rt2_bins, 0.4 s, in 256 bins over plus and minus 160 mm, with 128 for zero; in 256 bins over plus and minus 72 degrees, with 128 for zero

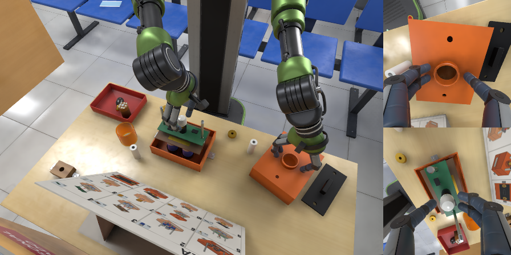R 508 34 151, 6 -2 -100, 92 -39 6, 40, tips 0 -29 145, 12 28 147, -12 28 146. L 513 362 75, 0 -1 -100, 46 89 -1, 62, tips 0 41 146, 12 -39 147, -12 -39 147. Base. Camera 888 181 693, -54 -17 -82, -28 96 -2

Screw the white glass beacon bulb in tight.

0 128 128 128 128 128 129 175 128 128 128 128 128 128 128 128 128 128 128 128 128 128 128 129 128 128 128 128 128 128 128 128 128 128 128 128
